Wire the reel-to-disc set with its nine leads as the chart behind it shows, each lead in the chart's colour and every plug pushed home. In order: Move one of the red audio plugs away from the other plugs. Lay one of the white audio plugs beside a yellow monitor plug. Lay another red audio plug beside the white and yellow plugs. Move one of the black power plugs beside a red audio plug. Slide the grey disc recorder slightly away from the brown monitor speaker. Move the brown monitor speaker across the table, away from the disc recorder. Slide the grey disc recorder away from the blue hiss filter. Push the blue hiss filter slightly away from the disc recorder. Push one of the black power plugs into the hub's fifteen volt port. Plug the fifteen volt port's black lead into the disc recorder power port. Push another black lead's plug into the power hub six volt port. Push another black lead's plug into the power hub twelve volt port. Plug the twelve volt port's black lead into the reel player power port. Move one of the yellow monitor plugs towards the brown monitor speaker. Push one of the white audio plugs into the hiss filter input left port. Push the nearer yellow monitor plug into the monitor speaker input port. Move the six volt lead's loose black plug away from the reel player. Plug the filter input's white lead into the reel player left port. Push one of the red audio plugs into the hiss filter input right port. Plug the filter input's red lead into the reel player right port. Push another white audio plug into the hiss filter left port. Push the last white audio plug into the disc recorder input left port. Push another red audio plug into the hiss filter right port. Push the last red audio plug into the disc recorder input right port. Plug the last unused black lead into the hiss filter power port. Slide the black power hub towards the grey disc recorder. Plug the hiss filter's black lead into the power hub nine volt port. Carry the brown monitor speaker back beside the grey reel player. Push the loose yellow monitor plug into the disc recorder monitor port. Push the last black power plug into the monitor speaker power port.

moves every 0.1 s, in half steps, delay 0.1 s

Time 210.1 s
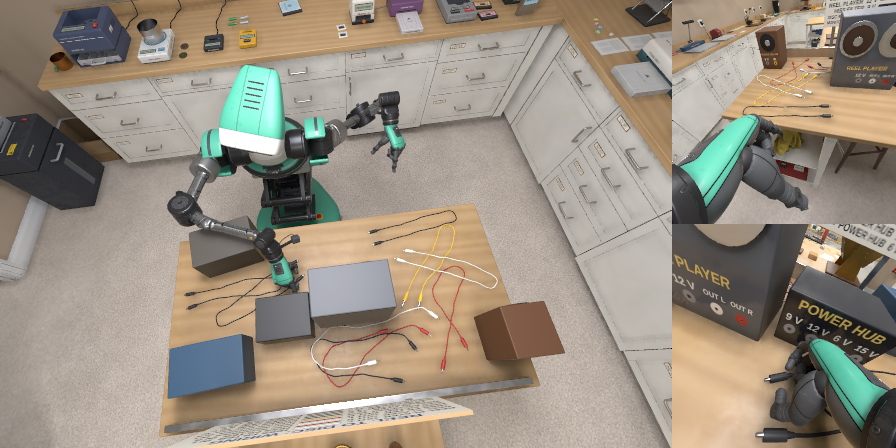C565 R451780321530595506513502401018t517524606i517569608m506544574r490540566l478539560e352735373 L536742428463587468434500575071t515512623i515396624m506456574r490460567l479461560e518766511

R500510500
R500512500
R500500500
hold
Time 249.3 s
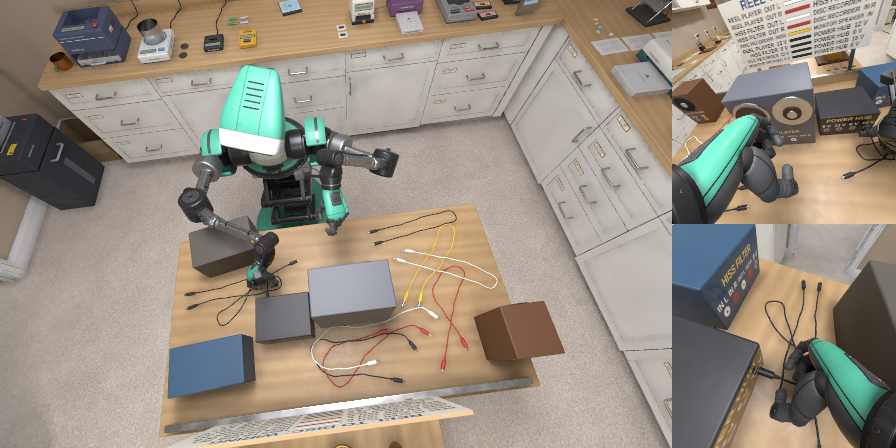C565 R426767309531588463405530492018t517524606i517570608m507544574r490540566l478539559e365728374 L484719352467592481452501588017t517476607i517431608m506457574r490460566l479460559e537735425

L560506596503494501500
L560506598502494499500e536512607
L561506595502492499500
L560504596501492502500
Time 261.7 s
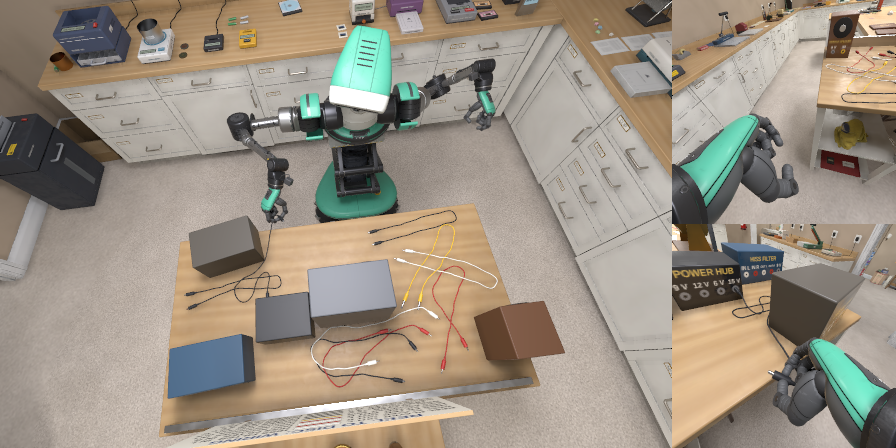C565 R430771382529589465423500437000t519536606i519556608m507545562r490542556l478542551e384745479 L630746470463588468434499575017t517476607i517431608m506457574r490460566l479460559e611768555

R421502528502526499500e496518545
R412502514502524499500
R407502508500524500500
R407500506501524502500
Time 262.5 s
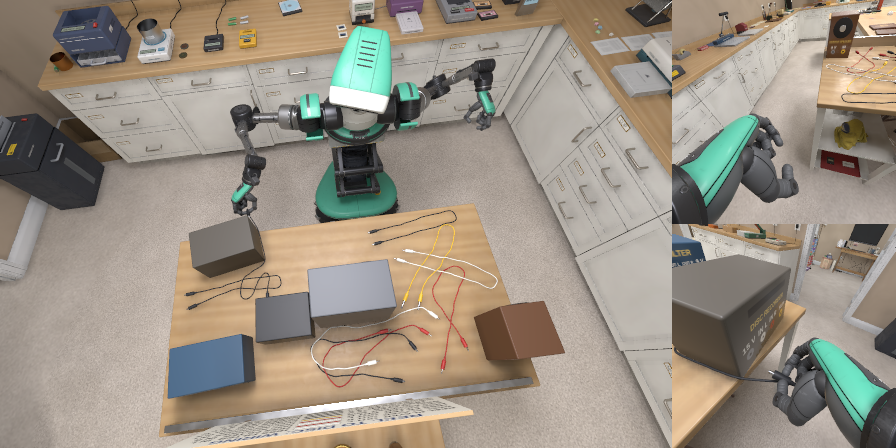C565 R395772387516589457406500466000t519536606i519556608m507545562r490543556l478542551e384748495 L630746470463588468434499575017t517476607i517431608m506457574r490460566l479460559e611768555

R488502483501506502500
hold
R501500497
hold
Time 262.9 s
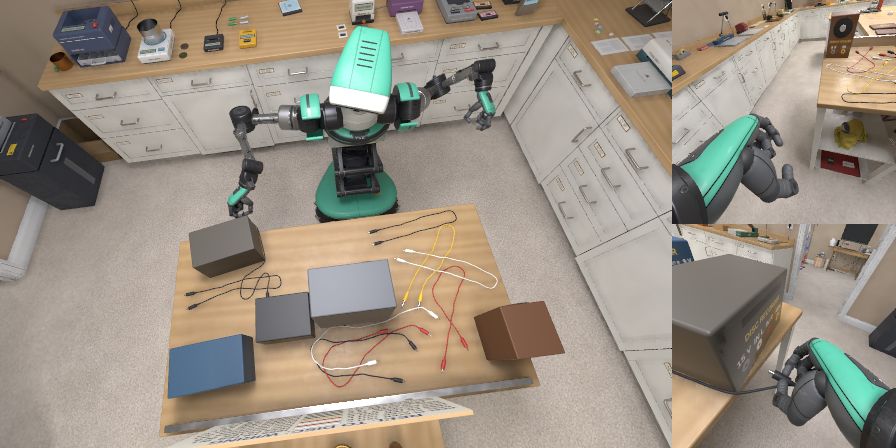C565 R393773384514589457405500469000t519536606i519556608m507545562r490543556l478542551e384748492 L630746470463588468434499575017t517476607i517431608m506457574r490460566l479460559e611768555

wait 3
R502498495505500502500
R503498488512498503500
R507500477522496506500
R510500474528496509500
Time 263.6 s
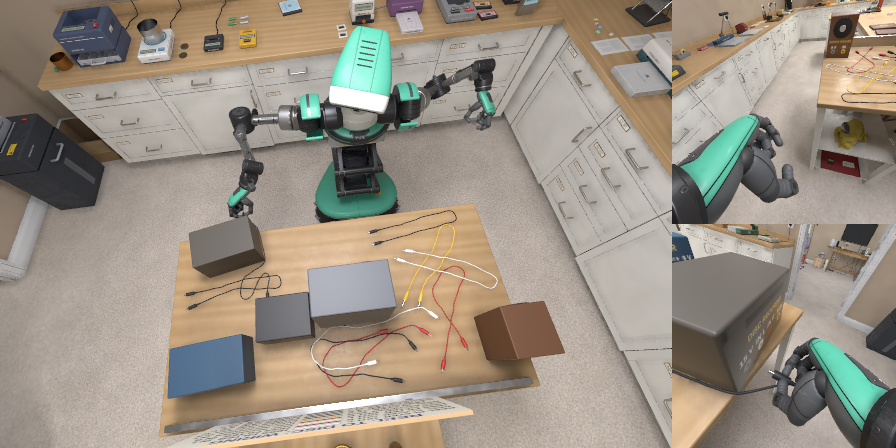C565 R394772383513591461405500468000t519536606i519556608m507545562r490543556l478542551e383747489 L630746470464588468434499575017t517476607i517431608m506457574r490460566l479460559e611768555

R509498476526496508500
R507498482518498507500
R503498492511500504500
hold
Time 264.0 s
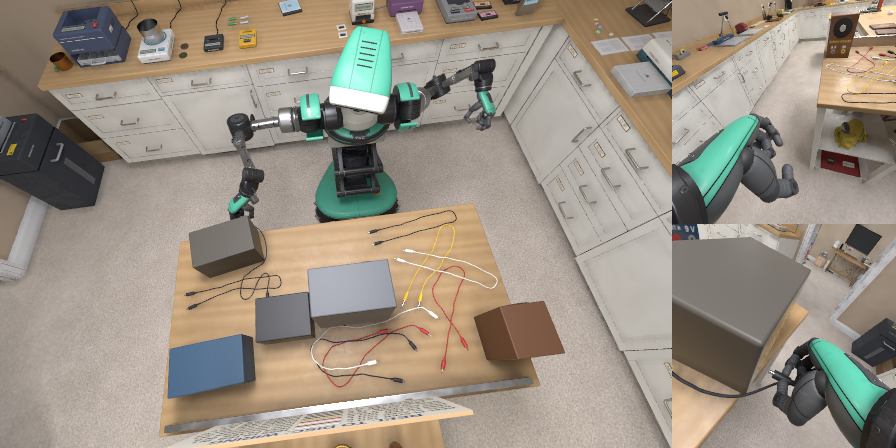C565 R395773379508597477406500466000t519536606i519556608m507545562r490543556l478542551e384744477 L630746470463588468434499575017t517476607i517431608m506457574r490460566l479460559e611768555

hold
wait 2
R501500497t500521485i505478481
R503500492
R504500489
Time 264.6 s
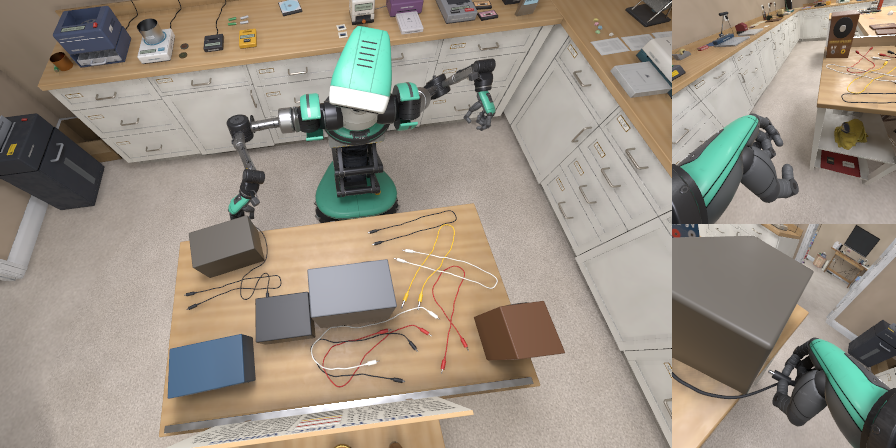C565 R395773379508597479406500466000t519536606i519556608m507545562r490543556l478542551e385744476 L630746470463588468434499575017t517476607i517431608m506457574r490460566l479460559e611768555

R501500488
R502500490
R503500492
R503498492
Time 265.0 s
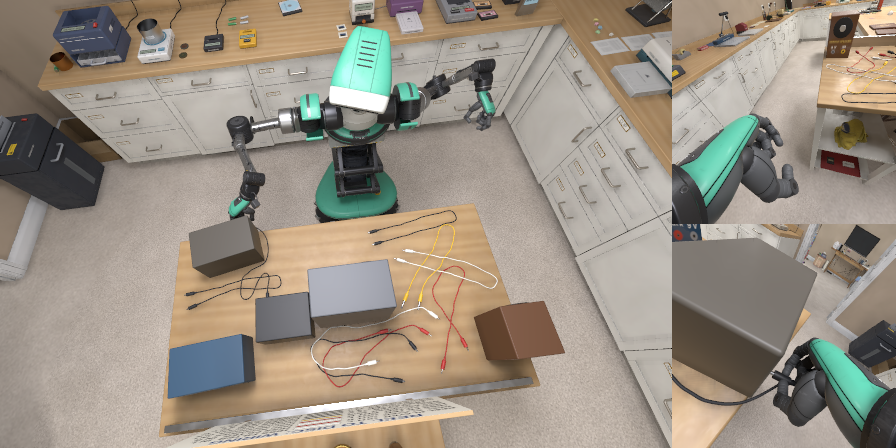C565 R396773376508598479406500466000t518536606i519556608m507545562r490543556l478542551e385744473 L630746470464588468434499575017t517476607i517431608m506457574r490460566l479460559e611768555

R501498493
R503500492
R505500491
hold
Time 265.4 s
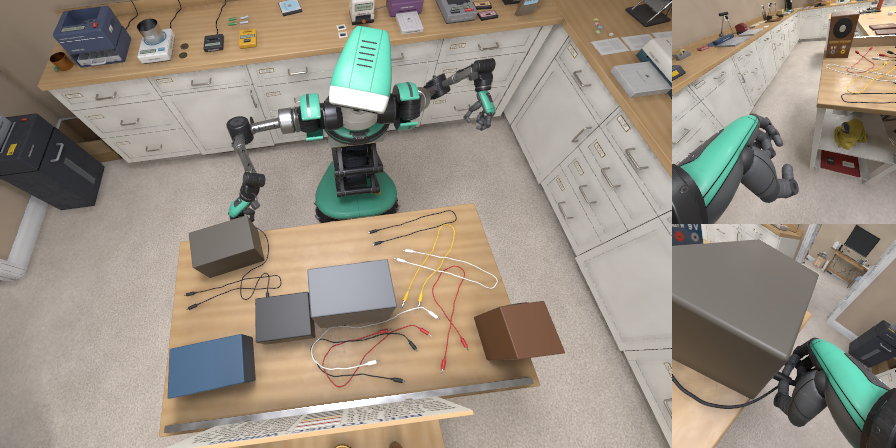C565 R396773376508597479406500467000t518536605i519556608m507545562r490543556l478542551e385743472 L629746470464588468434499575017t517476607i517431608m506457574r490460566l479460559e611768555

R500500500
R501500502
hold
hold
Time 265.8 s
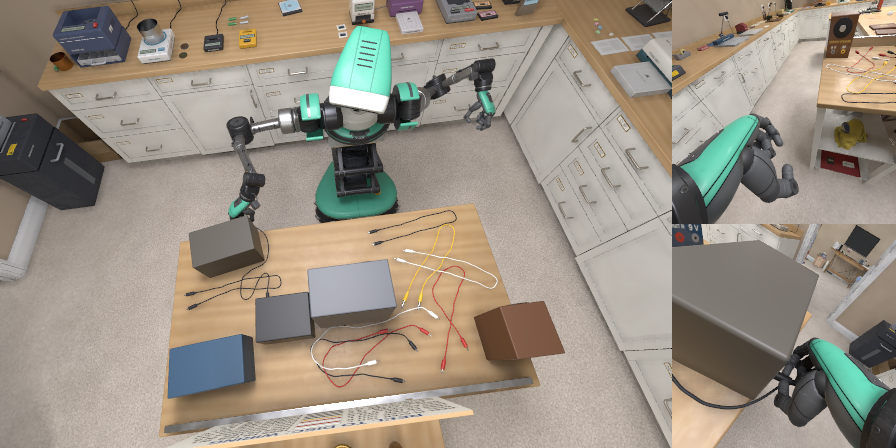C565 R396773375508597479406500466000t517536605i519556608m507545562r490543556l478542551e385744472 L630746470464588468434499575017t517476607i517431608m506457574r490460566l479460559e611768555

hold
hold
R504502498
R505502496500498500500
R508502492t502521487
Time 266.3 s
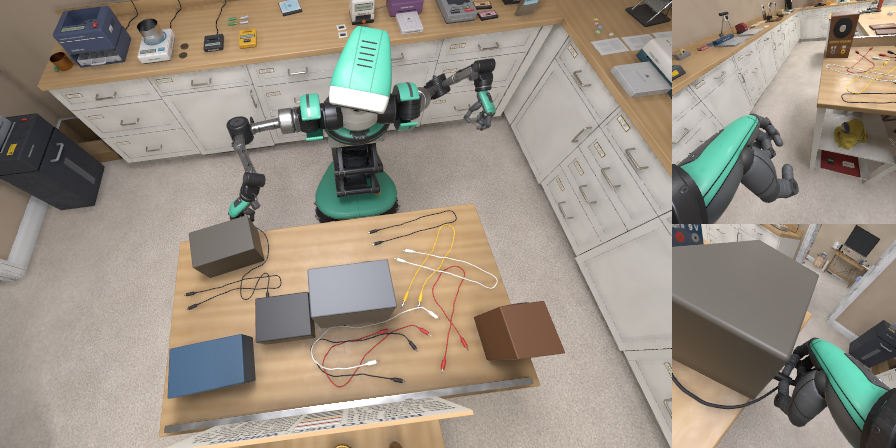C565 R396773375508597479406500467000t517536605i519556608m507545562r490543556l478542551e385744472 L629746470464588468434499575017t517476607i517431608m506457574r490460566l479460559e611768555

R509502490500502500500
R510502487500504500500
R512502482500504500500
R514502481500504500500
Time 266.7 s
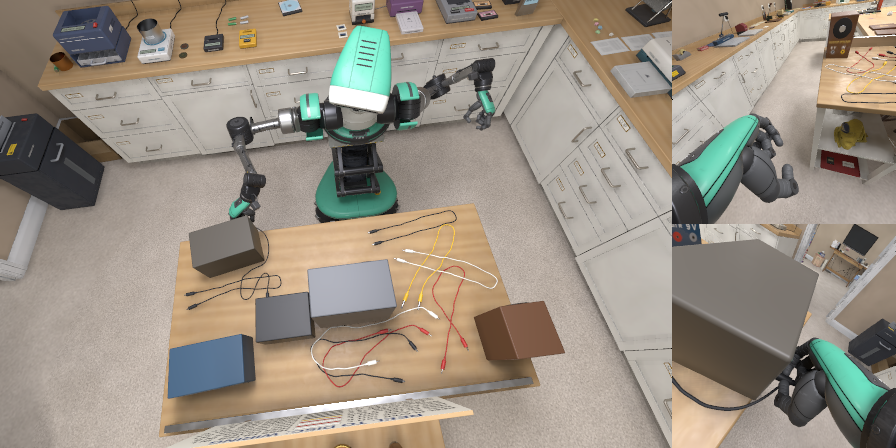C565 R396773375507597478405500468000t517536605i519556608m507545562r490543556l478542551e386743471 L629746470464588468434500575017t517476607i517431608m506457574r490460566l479460559e611768555

R513502479
R513502479502502499500
R513500479502502499500
R512502482500502500500
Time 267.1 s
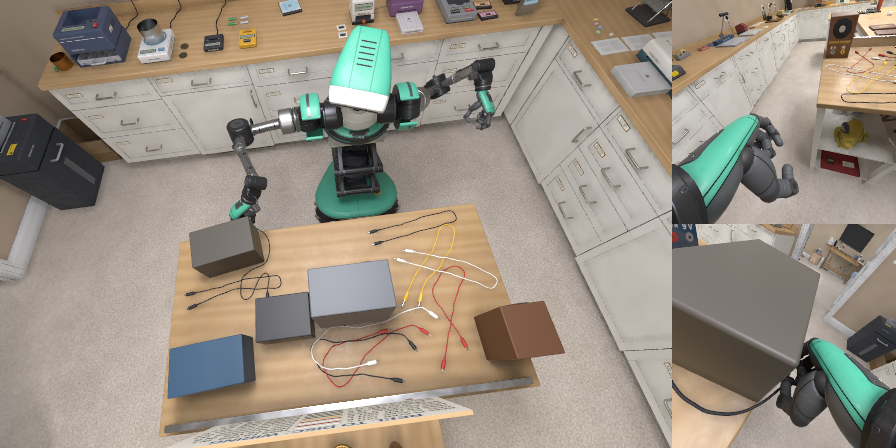C565 R397773373507597478404501471000t514536605i519557608m507545562r490543556l478542551e386743468 L629746471464588468434500575017t517476607i517431608m506457574r490460566l479460559e611768555

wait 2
Rt507520488
hold
R509502485
R510502483
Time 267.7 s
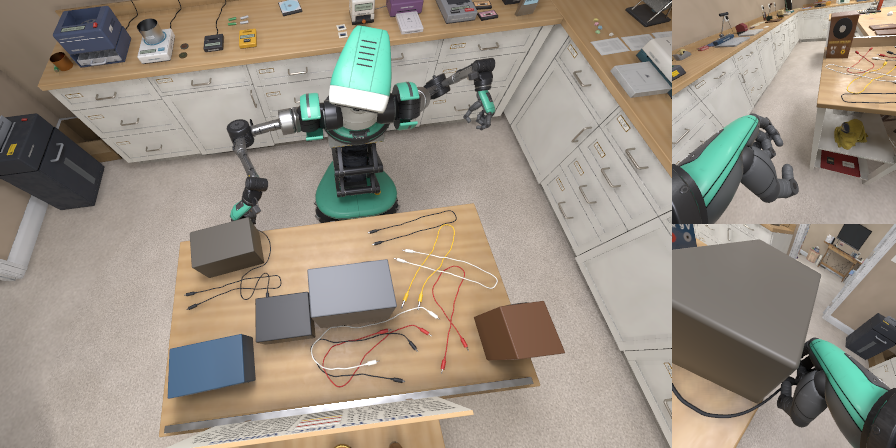C565 R398773372507597478404501473000t513536605i519556608m507545562r490543556l478542551e387743467 L629746471464587468434500575017t517476607i517431608m506457574r490460566l479460559e611768555

R510502478501500502500t507521486i505478483
R511502480
hold
hold
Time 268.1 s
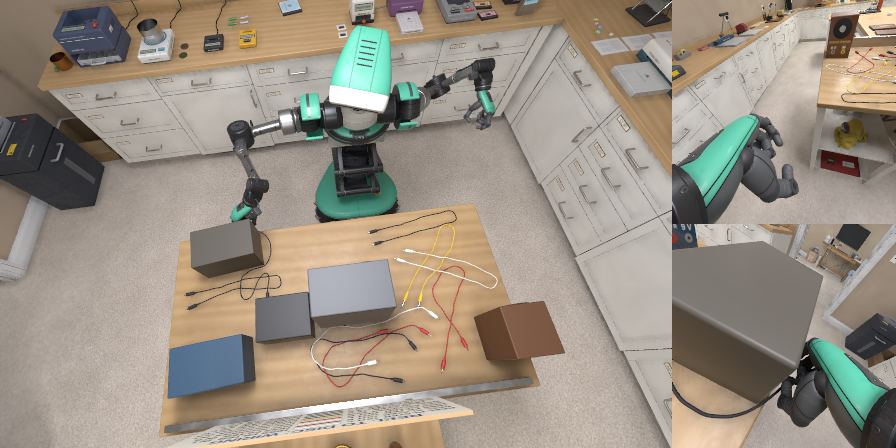C565 R398773371506597478404500473000t513536605i519556608m507545562r490543556l478542551e388743465 L629746471464587468434500575017t517476607i517431608m506457574r490460566l479460559e611768555

hold
R503502492
R502502495
R500502500502496499500
R498500505502494499500
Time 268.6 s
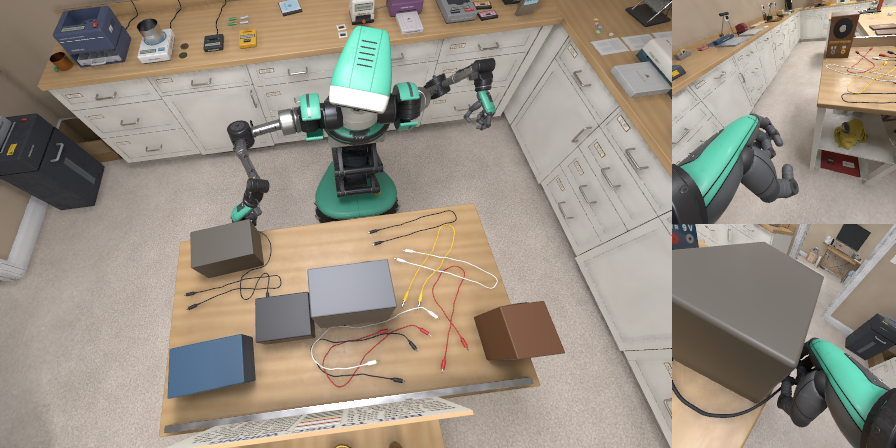C565 R399773371506597478404500473000t513536605i519556608m507545562r490543556l478542551e387743465 L630746470464588468434500575017t517476607i517431608m506457574r490460566l479460559e611768555

R496500511
R494500516500496500500
R493500518498496501500
R490500522496496500500
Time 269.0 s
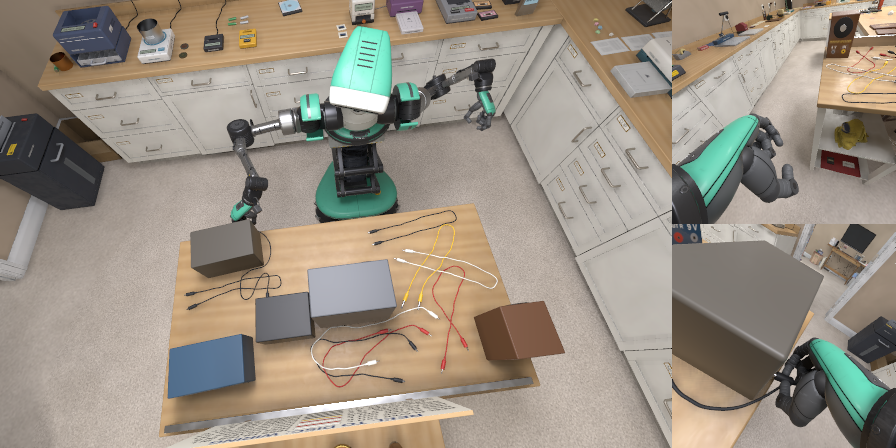C565 R398773373507597478405500469000t515536605i519556608m507545562r490543556l478542551e387743468 L630746470463588468434499575017t517476607i517431608m506457574r490460566l479460559e611768555

R488500527489498496500
R487498534482498493500
R486498539477498493500
R486498539475500493500
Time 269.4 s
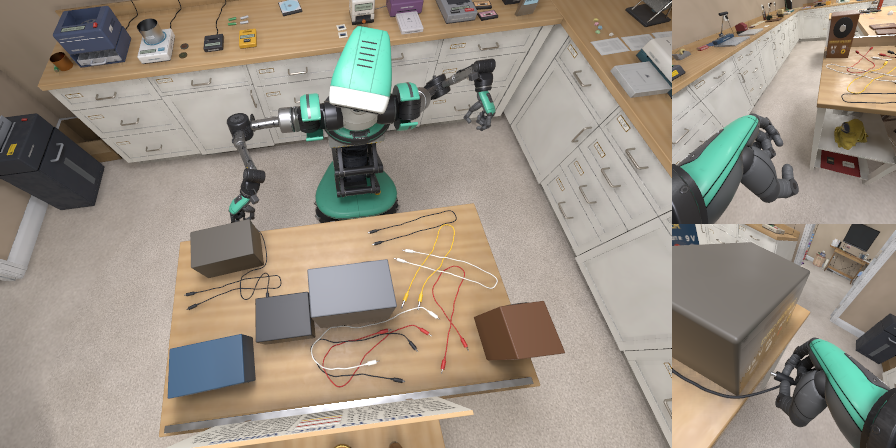C565 R395773379511595469405500468000t515536605i519556608m507545562r490543556l478542551e384744478 L630746470463588468434499575017t517476607i517431608m506457574r490460566l479460559e611768555

R489500531480500494500
R494500520487500495500
R496500511
hold
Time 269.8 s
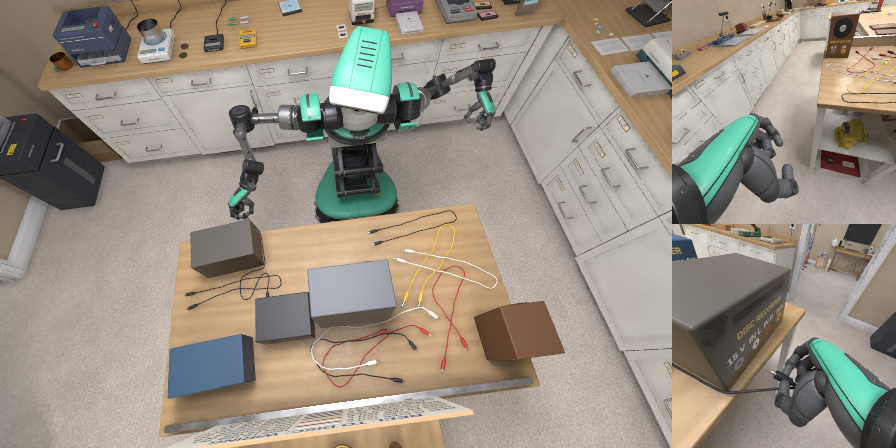C565 R394773383515589457405500468000t517536605i519556608m507545562r490543556l478542551e384746491 L630746470463588468434499575017t517476607i517431608m506457574r490460566l479460559e611768555

hold
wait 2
R497502508
R494506516504500500500
R489512529509500500500t502521486
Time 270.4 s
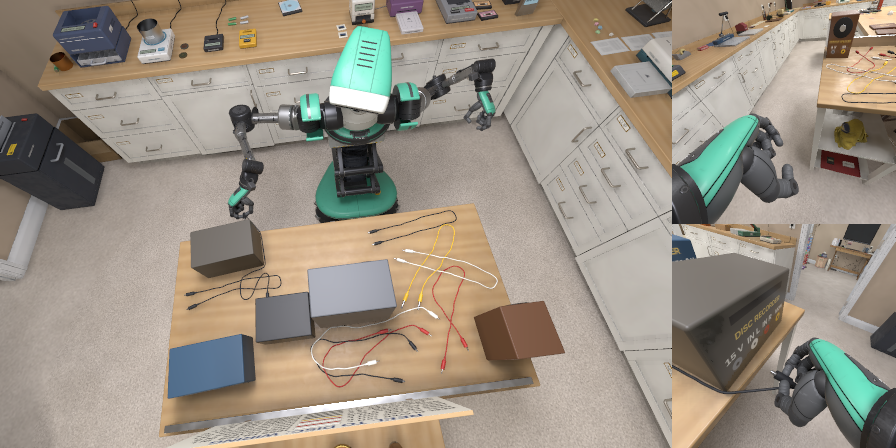C565 R394773384515589458405500468000t517536605i519556608m507545562r490543556l478542551e384746493 L630746470463588468434499575017t517476607i517431608m506457574r490460566l479460559e611768555

R486516537512500501500e503508521
R487520534512500503500
R489522529512500501500
R491522519
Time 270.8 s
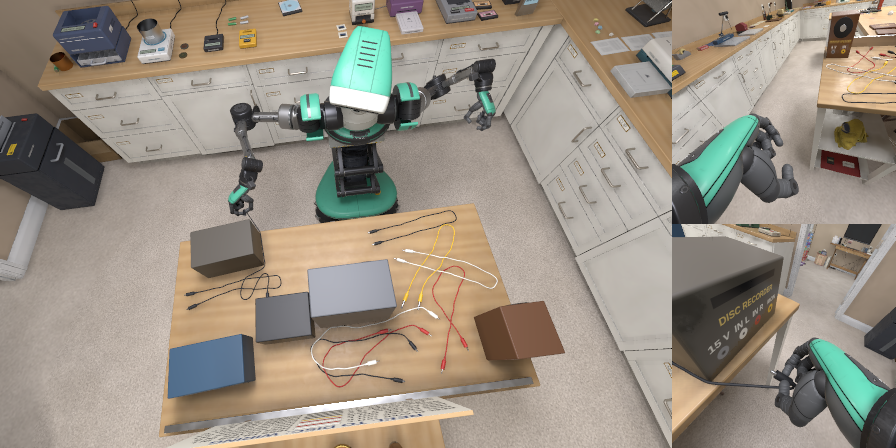C565 R392777390513593465405501468000t516536605i519556608m507545562r490543556l478542551e384747497 L630746470463588468434499575017t517476607i517431608m506457574r490460566l479460559e611768555

R494520511
R498516505
R499510503
R498504501
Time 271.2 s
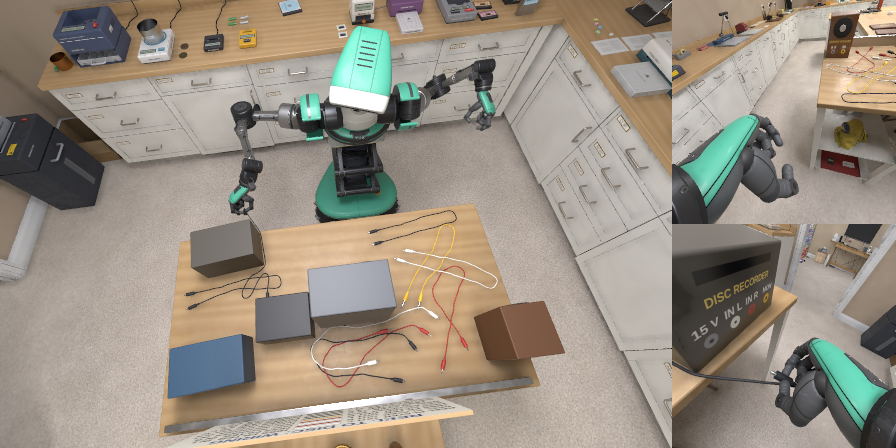C565 R391780392514593467405502468000t516536605i519556608m507545562r490543556l478542551e384747498 L630746470463588468434499575017t517476607i517431608m506457574r490460566l479460559e611768555

hold
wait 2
R501500502
R503500501 B500499500
R504500500
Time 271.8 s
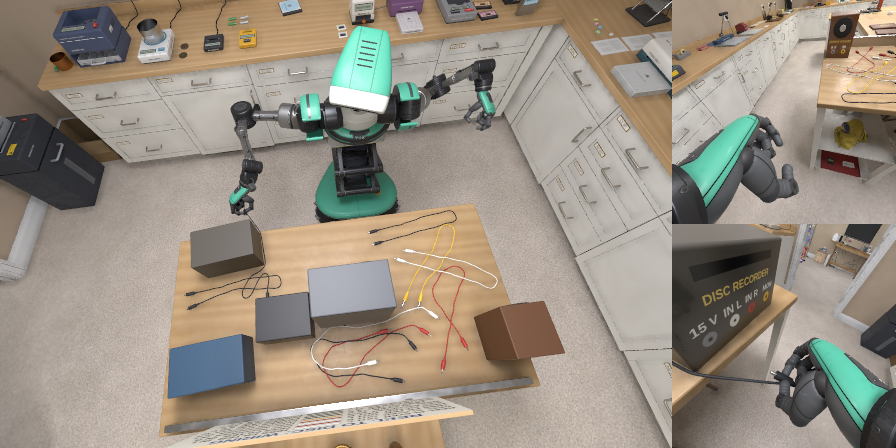C565 R391781392514593467405502468000t516536605i519556608m507545562r490543556l478542551e384747498 L630746470463588468434499575017t517476607i517431608m506457574r490460566l479460559e611768555

R504500500 B499497500
R506498499 B499496500
R507498501 B499495500
R509500500 B500495500
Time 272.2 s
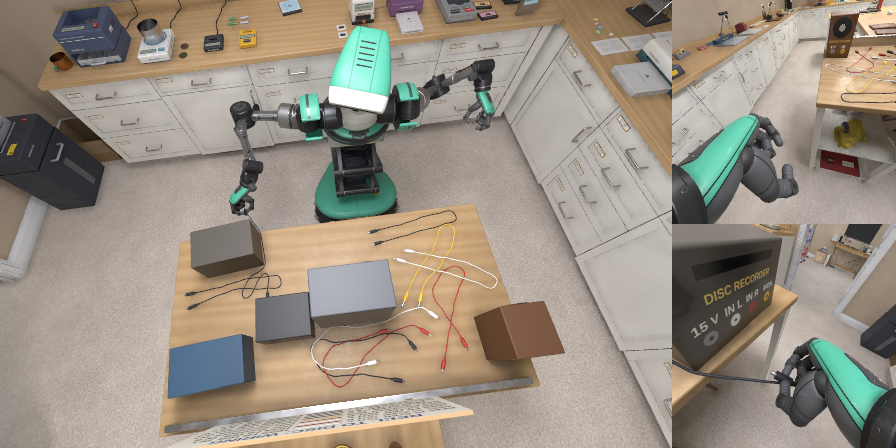C565 R391781392514593467405502468000t515536605i519556608m507545562r490543556l478542551e383747498 L629746470463588468434499575017t517476607i517431608m506457574r490460566l479460559e610768555

R512500501 B499494500
R513500501 B499493500
R515498500 B499492500
R517498499 B499491500
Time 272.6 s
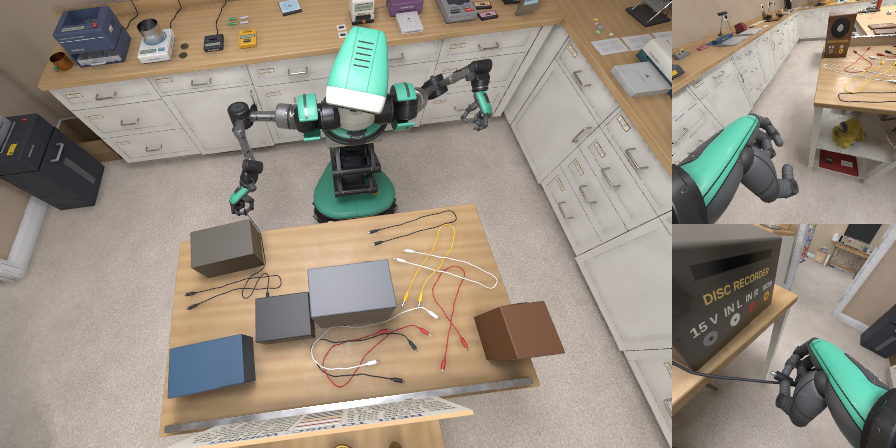C565 R391781392514593467405502468000t515536605i519556608m507545562r490543556l478542551e380747497 L626746470463588468434499575017t517476607i517431608m506457574r490460566l479460559e607768555

R519500498 B498491500
R520500500 B498490500
R522498501t502521486i505477482 B499489500
R524500500 B499488500
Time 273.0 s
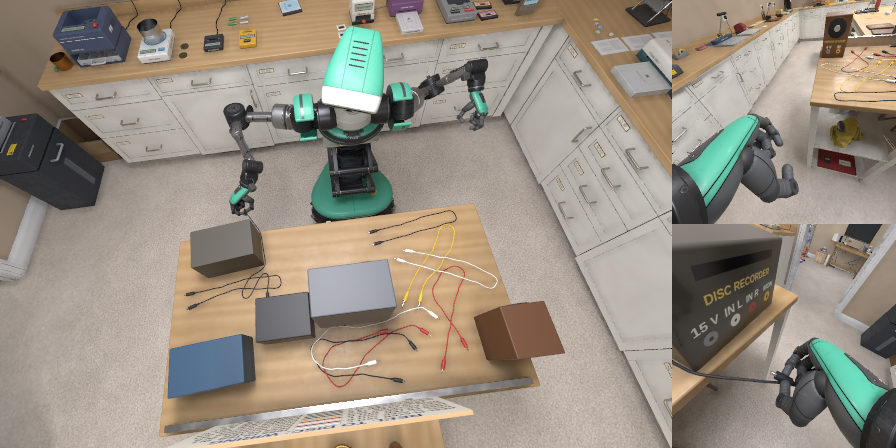C565 R391781392514593467405502468000t515536605i519556608m507545562r490543556l478542551e376747496 L622746470463588468434499575017t517476607i517431608m506457574r490460566l479460559e603768556

R523502498 B498488500
R526500500 B498487500
R527498501 B498486500
R528500499 B498486500
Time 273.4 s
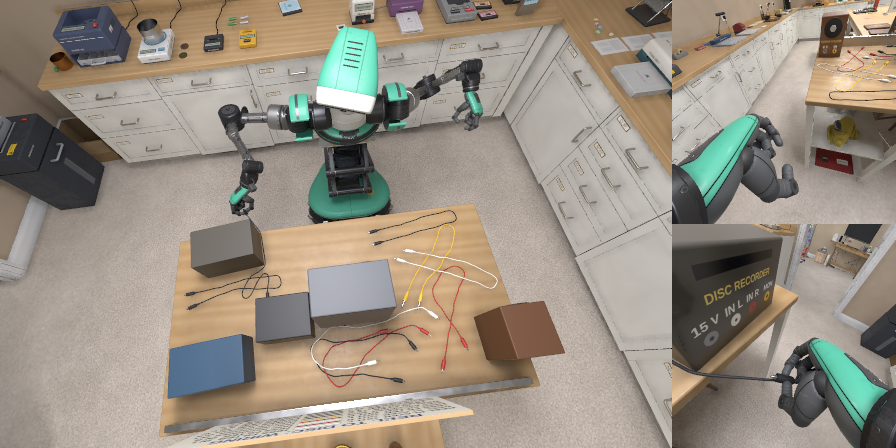C565 R391781392513593467405502468000t512537605i519556608m507545562r490543556l478542551e371746493 L617746471463588468434499575017t517476607i517431608m506457574r490460566l479460559e598768556

R528500499 B498485500
R530498500 B498485500
R532500499 B497484500
R532500499 B497484500
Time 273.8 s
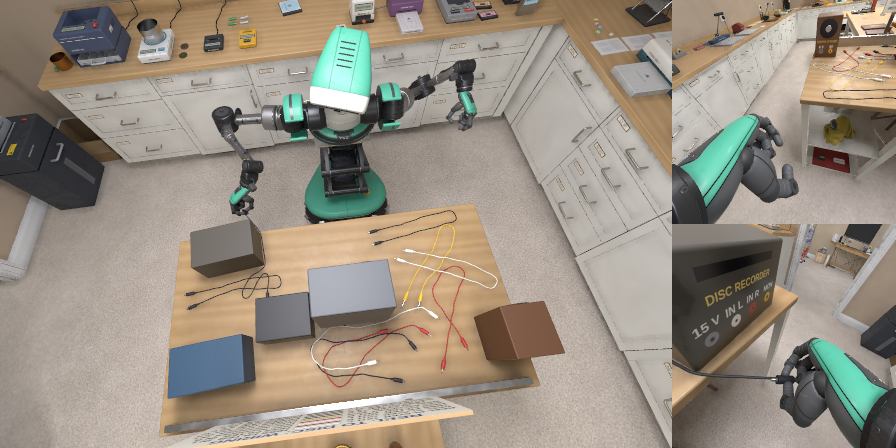C565 R391781392513593467405502468000t510537605i519556608m507545562r490543556l478542551e365746489 L611746471463588468434499575017t517476607i517431608m506457574r490460566l479460559e592768556

R533498501 B498483500
R533500501 B498483500
R536500497 B497483500
R534500498 B497483500
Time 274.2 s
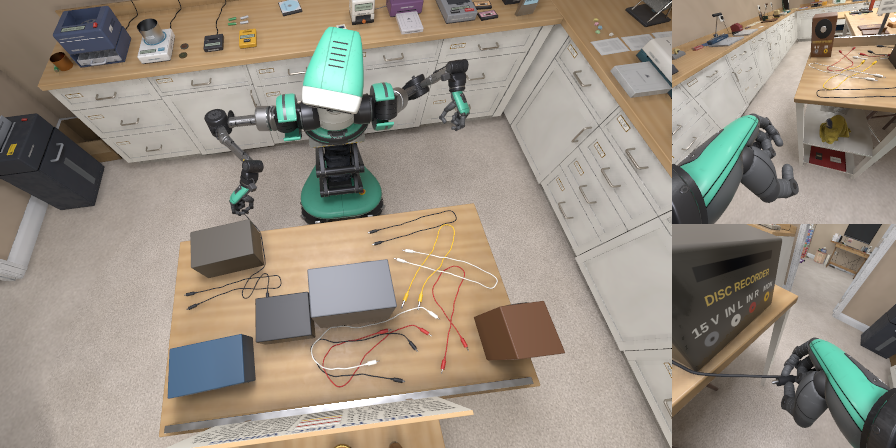C565 R391781392513593467405502468000t508537604i519555608m507545562r490543556l478542551e356745483 L603746471463588468434499575017t517476607i517431608m506457574r490460566l479460559e583768556

R535498500 B498483500
R537500499t510519487i504479483 B498482500
R537500499 B497482500
R537500499 B497482500
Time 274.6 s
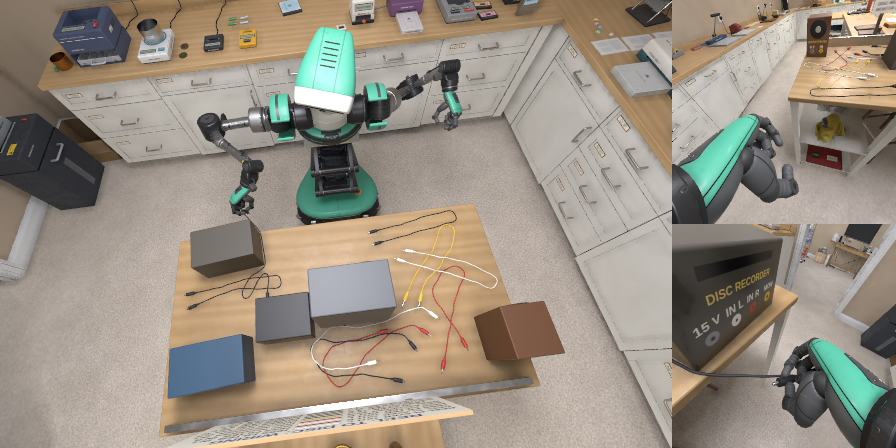C565 R391781392513593467405502468000t508538604i519554607m507545562r490543556l478542551e351745479 L596746471463588468434499575017t517476607i517431608m506457574r490460566l479460559e578768556

R535498500t511519487i504480483 B497482500
R537498499 B498482500
R536500497 B498482500
R536500497 B498482500
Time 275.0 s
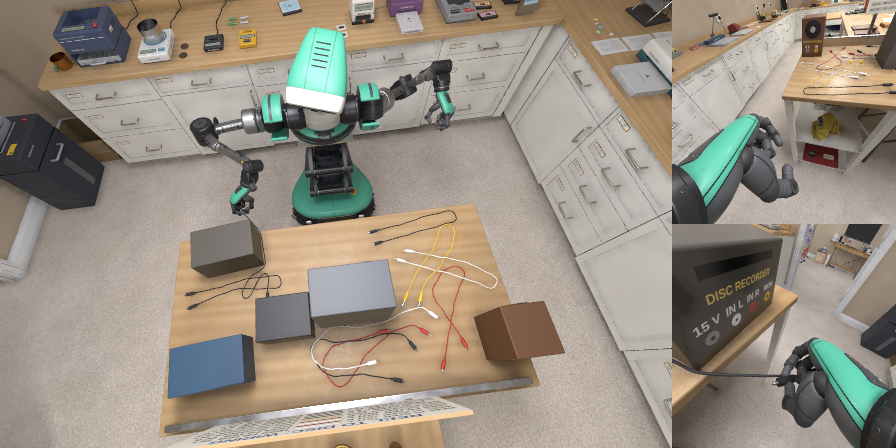C565 R391781393513593467405502468000t508538604i520555607m507545562r490543556l478542551e345744472 L589746472464588468434499575017t517476607i517431608m506457574r490460566l479460559e570768557

R534500498t512520487 B497482500
R535498500 B497483500
R535500500e513490466 B497483500
R535500500 B498484500
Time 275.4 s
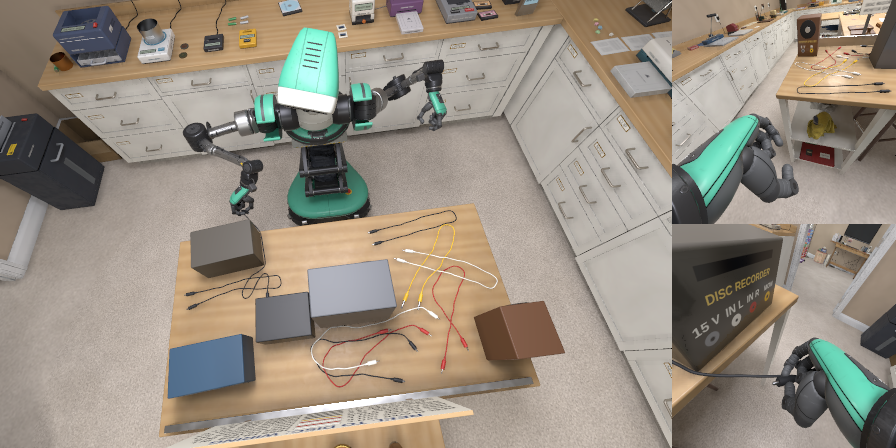C565 R391781392513593467405502468000t508538604i520555608m507545562r490543556l478542551e340744465 L581746472464588468434499575017t517476607i517431608m506457574r490460566l479460559e562768557

R532498499 B498484500
R532500499 B498484500
R532500499 B497484500
R530500500t513520486 B498485500
